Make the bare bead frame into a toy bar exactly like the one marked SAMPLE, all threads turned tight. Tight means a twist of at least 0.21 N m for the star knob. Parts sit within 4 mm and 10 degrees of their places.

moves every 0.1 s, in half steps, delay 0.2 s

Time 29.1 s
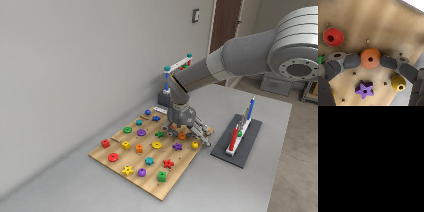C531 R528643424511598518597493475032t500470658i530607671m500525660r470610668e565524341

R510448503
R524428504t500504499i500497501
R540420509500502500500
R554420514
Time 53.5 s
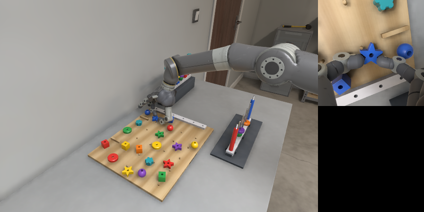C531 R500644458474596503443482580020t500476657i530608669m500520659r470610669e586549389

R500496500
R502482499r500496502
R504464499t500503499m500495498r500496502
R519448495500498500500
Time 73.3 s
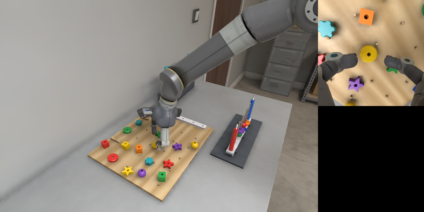C531 R500635409478597507474487596045t500465658i530625657m500534660r470624657e581508361

R502530499
R502530499
R500524500
R500516500t500502500m500496500
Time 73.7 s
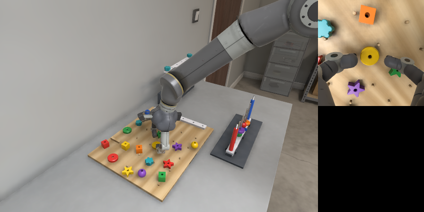C531 R500640409478597507474487596045t500465658i530625657m500534660r470624657e580510362

R500510500t500510500m500488500
R500506500t500512500m500488500
Rt500512500m500488500
R501502502t500498499m500499499
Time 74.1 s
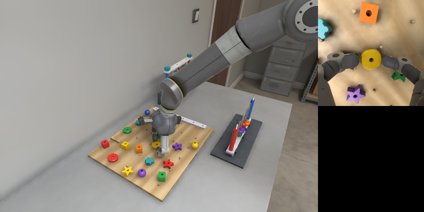C531 R500643409478597507474487596033t500470658i530625657m500526660r470624657e579513363

Rt500499498i500496503m500495497r500497503
Rt500500498i500493506m500494496r500493506
Rt500502499i500492506m500494498r500493506
Rt500503499i500492506r500492506
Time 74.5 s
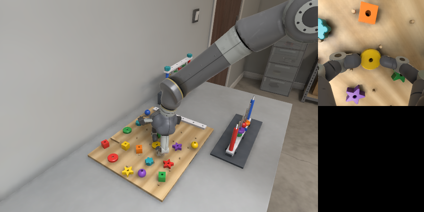C531 R500644409478597507474487596031t500471658i530622659m500525660r470623658e579513363

Ri500492506r500492506
Ri500492505r500492506
Ri500492505r500492505
R500498500i500492505r500495503
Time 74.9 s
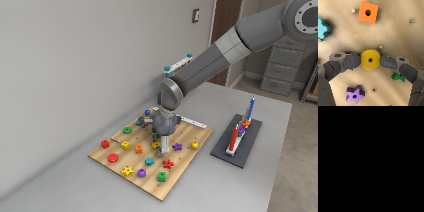C531 R500644409478597507474487596031t500471657i530612666m500525660r470613666e579513363

R500496500
R502484499i500494504r500496502
R503466500
R519450505r500496502
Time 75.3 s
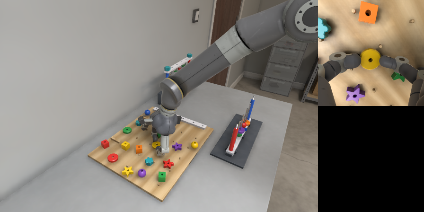C531 R500643409478597507474487596031t500471657i530604672m500525660r470607670e579513363

R544438511500496500500r500496502
R566434517500492500500
R579440520498490501500
R586450522497490500500
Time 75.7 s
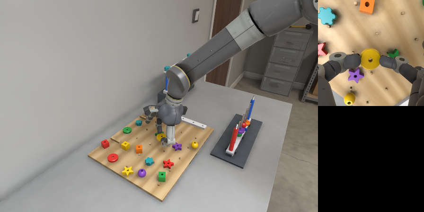C531 R507631411477597507472487595031t500471658i530600674m500525660r470602673e584504362

R588458523499488498500
R591462523499488498500
R594464523499488498500
R595466525499488498500
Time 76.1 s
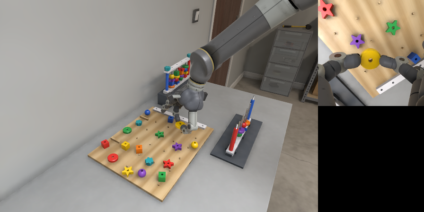C531 R526621415476597505464487592031t500471658i530600674m500525660r470601674e599491365

R595470525499488498500
R594474523499488498500
R595476525499488498500
R595476525499488498500
